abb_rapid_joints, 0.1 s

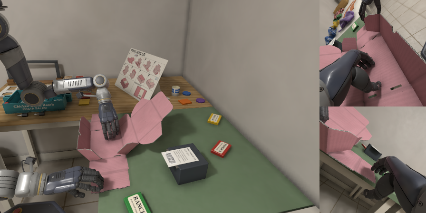R joints -39 -26 23 93 43 5 -31, 440 -164 9, 57 12 -81, 79 17 59, 60, tips 15 9 124, 21 84 126, 4 84 125, -13 85 122, -27 84 111. L joints 23 19 -23 79 43 -86 -78, 464 135 18, 4 1 -100, -22 97 0, 52, tips 15 -13 125, 21 -80 125, 4 -81 125, -12 -81 122, -28 -83 109. Torso joints 621. Base. Camera 579 -648 554, 14 88 -45, 99 -14 4
T_ROB_R: MoveAbsJ [-39.0,-26.5,22.6,93.1,42.9,4.9,-31.4], vmax, fine, tool0;
T_ROB_R: g_MoveTo 59.9;
T_ROB_R: Set_thumb [15.1,9.4,124.4];
T_ROB_R: Set_index [21.0,84.2,125.6];
T_ROB_R: Set_middle [3.9,84.3,125.4];
T_ROB_R: Set_ring [-12.6,85.3,121.6];
T_ROB_R: Set_little [-27.2,83.9,110.7];
T_ROB_L: MoveAbsJ [23.2,18.6,-22.9,79.2,43.0,-85.9,-77.7], vmax, fine, tool0;
T_ROB_L: g_MoveTo 52.2;
T_ROB_L: Set_thumb [14.8,-13.2,124.5];
T_ROB_L: Set_index [21.0,-80.2,125.3];
T_ROB_L: Set_middle [4.2,-80.5,125.3];
T_ROB_L: Set_ring [-12.4,-81.0,121.6];
T_ROB_L: Set_little [-27.6,-82.9,109.4];
Set_torso [621.0];
Set_base [0.0,0.0,0.0];

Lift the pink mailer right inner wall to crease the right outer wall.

T_ROB_R: MoveAbsJ [-38.9,-26.3,22.6,93.0,42.8,4.7,-31.5], vmax, fine, tool0;
T_ROB_R: g_MoveTo 59.4;
T_ROB_R: Set_thumb [15.7,8.8,124.4];
T_ROB_R: Set_index [21.6,84.3,125.9];
T_ROB_R: Set_middle [4.0,85.0,125.4];
T_ROB_R: Set_ring [-12.6,85.2,121.6];
T_ROB_R: Set_little [-28.0,87.4,109.3];
T_ROB_L: MoveAbsJ [23.3,18.3,-22.9,78.3,43.0,-85.3,-78.4], vmax, fine, tool0;
T_ROB_L: g_MoveTo 49.5;
T_ROB_L: Set_thumb [13.2,-15.2,124.8];
T_ROB_L: Set_index [21.4,-79.3,125.5];
T_ROB_L: Set_ring [-12.4,-80.9,121.6];
